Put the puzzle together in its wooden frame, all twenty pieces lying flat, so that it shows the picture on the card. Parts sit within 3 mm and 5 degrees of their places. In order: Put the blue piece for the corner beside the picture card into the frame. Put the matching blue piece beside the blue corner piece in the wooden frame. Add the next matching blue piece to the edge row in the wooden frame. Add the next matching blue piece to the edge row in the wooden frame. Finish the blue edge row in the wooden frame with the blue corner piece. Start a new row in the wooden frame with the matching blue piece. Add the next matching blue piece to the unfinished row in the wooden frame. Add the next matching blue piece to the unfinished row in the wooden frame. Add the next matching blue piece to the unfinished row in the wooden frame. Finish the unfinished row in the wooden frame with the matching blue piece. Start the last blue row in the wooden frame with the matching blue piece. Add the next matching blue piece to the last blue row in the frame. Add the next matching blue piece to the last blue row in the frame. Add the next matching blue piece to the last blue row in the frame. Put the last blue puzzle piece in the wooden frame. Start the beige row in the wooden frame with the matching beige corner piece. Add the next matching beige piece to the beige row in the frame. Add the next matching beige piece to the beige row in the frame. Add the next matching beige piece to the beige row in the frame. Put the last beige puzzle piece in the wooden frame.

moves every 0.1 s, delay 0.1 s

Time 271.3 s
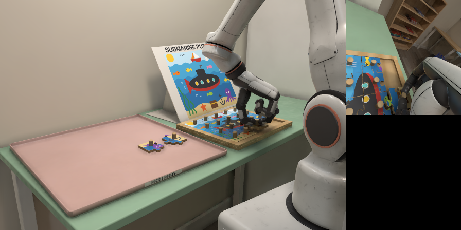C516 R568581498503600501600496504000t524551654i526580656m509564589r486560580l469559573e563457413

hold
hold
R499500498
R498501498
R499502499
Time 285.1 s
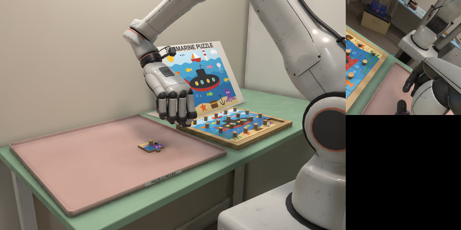C516 R499574475502600502563500422010t525545654i525589656m509562605r486557594l470555585e538471425

R461510483499510503500
R471513488499508503500
R485513494
R496510497
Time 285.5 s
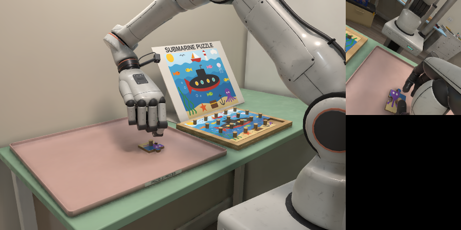C516 R483579468502600501551500414010t525545654i525589656m509562605r486557594l470555585e530477426

R500506499500501502500
hold
hold
hold
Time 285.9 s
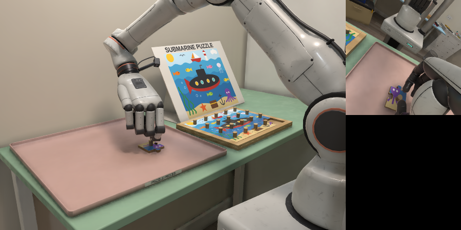C516 R482581468500600501550500414010t525545654i525589656m509562605r486557594l470555585e529478427

R502500499
R502502499500499501500
R502504499
R502505499
R502505499
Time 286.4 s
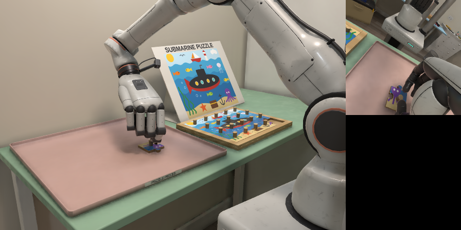C516 R483583468499600500551501414010t525545654i525589656m509562605r486557594l470555585e529477427

R502505499
R501505499
R501505500
R501504500
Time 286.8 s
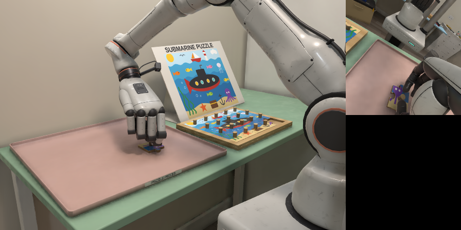C516 R483585467500600501551501414010t525545654i525589656m509562605r486557594l470555585e529478427

R501503500
R501502500
R501502500
R501499500
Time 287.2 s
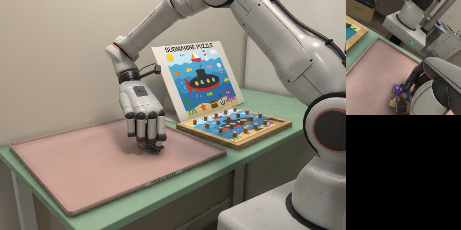C516 R483587467500600500551501414010t525545654i525589656m509562605r486557594l470555585e529479427

hold
Ri500500501
hold
hold
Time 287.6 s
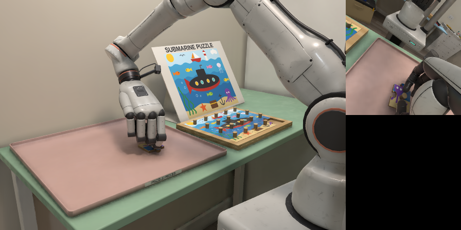C516 R483587467499600500551501414010t525545654i525589656m509562605r486557594l470555585e529479427

Ri499500500
hold
R502499499499500500500
R502498499t500501500i500498500
Rt500504500i501495500
hold
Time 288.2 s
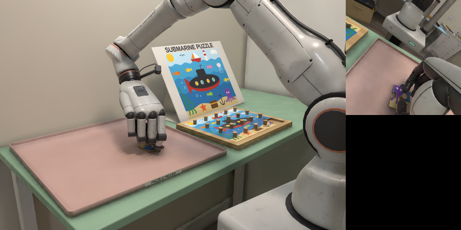C516 R483586467500600500551500414008t525545654i525588657m509562605r486557594l470555585e529479428

Rt500503500i501495500
Rt499502500i500495500
Rt499502500i500495500
Rt500499500i500498500
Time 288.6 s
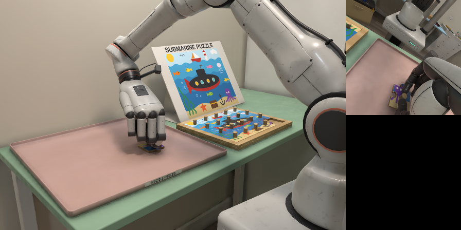C516 R483586467500600500551500414001t524549654i526582657m509562605r486557594l470555585e529479428

Rt501500500i501499499r500500499
Rt501503499i501497498m500500497r500500496l500501497
Rt501505498i501495497m500499495l501500496
Rm500500495r500500496l501501496
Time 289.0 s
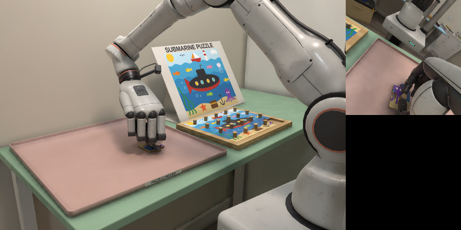C516 R483586467500600500551500414001t525549654i526581656m509562603r486557591l470556583e529479428

Rt500506498i500495498m500500495r500500496l501501496
Rm500500496r500500496
Rm500500496r500501496l500501497
Ri501495498m500500496r500501496l500501497
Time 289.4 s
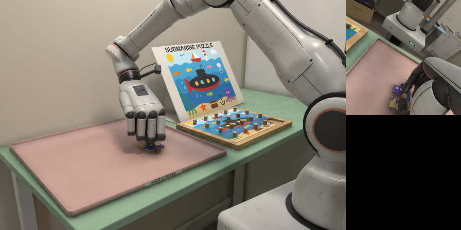C516 R483586467500600500551500414000t524550654i526580656m509562597r486557586l470557578e529479428

R501495500t501505498m500500496r499501496l500501497
R501490500500499500500m500500496r499501496l500501497
R505481502500496500500
R510475504500492500500m500502498r500502498l500501498
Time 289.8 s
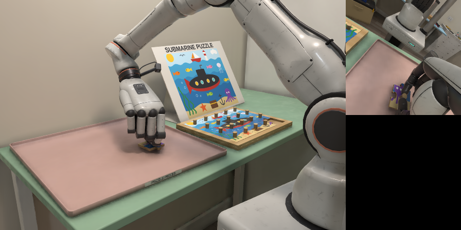C516 R483583467500600499552500415000t524550654i526580656m510562591r486558581l469559574e530477427

R520474509500484500500
R530480514501476500500
R535488517501471500500m500501499r499502499
R538494518501469499500
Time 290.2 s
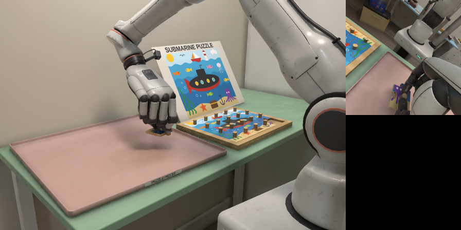C516 R491575471498600500570501429000t524550654i526580656m509564590r486560580l469559572e533473423

R539498518501468498500
R539499518501468499500
R539499518502468499500
R539499518502468499500
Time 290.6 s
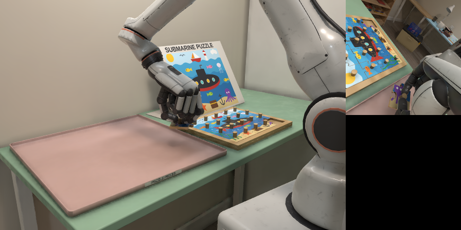C516 R507573479497600499595502469001t524550654i526580656m509564589r485561579l469560572e541465417

R538499518502468498500
R539499518502468499500
R538499517502468499500
R539499518502468499500
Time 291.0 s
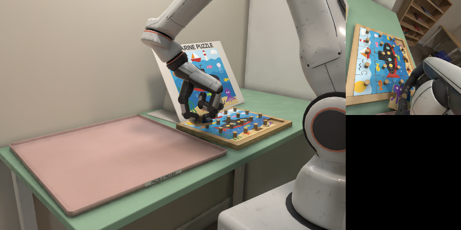C516 R523573487497600500598503517001t524550654i526580656m509564589r485561579l469560572e552457409

R540499518503468499500
R539499518503468500500
R539499518503468500500
R538498518503469499500
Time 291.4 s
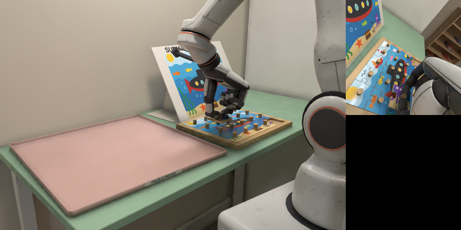C516 R540573495497600500579502561001t524550654i526580656m509564589r485561579l469560572e565452398

R539498518503468499500
R538499517503469500500
R532499514503473500500
R525498511503480500500
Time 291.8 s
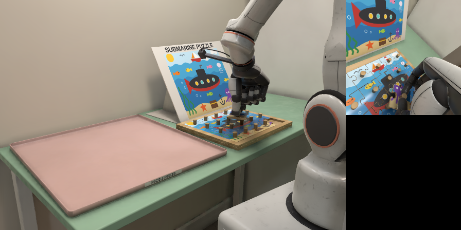C516 R556574503497600499542502591001t524550654i526580656m509564589r485561579l469560572e573451390

R520498509502484500500
R516498508502487500500
R514498507502489500500
R512498505502491500500
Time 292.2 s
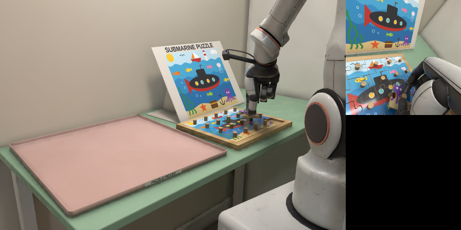C516 R564574507497600500516500599001t524550654i526580656m509564589r485561579l469560572e575450389

R511499505501492500500
R510499505501493500500
R510499504501493500500
R510500503501492500500
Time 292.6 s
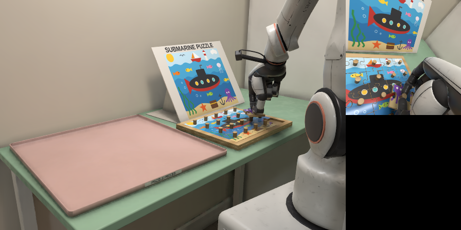C516 R570573510498600501502499600001t524550654i526580656m509564589r485561579l469560572e576451391

R510500504501491501500
R510499506501491501500
R512498507501490500500
R515500507500487500500
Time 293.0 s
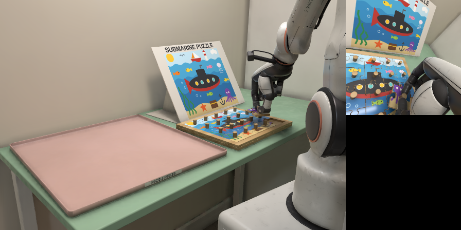C516 R574573512497600502489498599001t524550654i526580656m509564589r485561579l469560572e577451395

R517501508501485500500
R521503510502482500500
R524506512502480500500
R522511511501482500500
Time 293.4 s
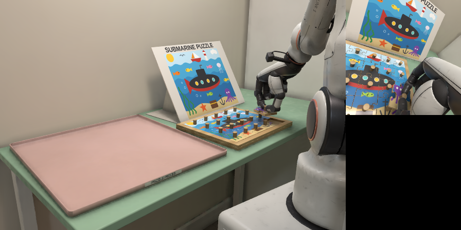C516 R582574516497600502464497593001t524550654i526580656m509564589r485561579l469560572e581453405

R518516508501485500500
R511516504500491500500
R504512501500497500500
hold
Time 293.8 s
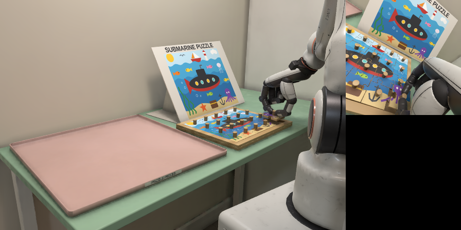C516 R589581519496600502447497585001t524550654i526580656m509564589r485561579l469560572e586457414

R500501499
hold
hold
hold
R499499499499501498500
